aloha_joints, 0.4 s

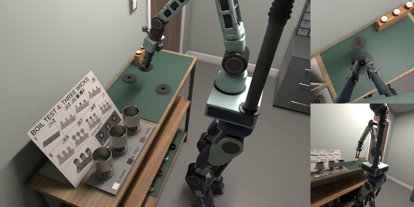R joints -3 14 -10 127 -1 21 9, 482 -60 167, 30 -8 -95, -25 -97 0, 21. Torso joints 416. Base. Camera -32 1083 1004, 28 -69 -67, -93 -38 0
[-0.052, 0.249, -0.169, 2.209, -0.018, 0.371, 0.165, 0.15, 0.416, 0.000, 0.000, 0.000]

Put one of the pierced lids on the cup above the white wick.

[-0.221, 0.228, -0.056, 2.180, -0.061, 0.426, 0.194, 0.11, 0.416, 0.000, 0.000, 0.000]
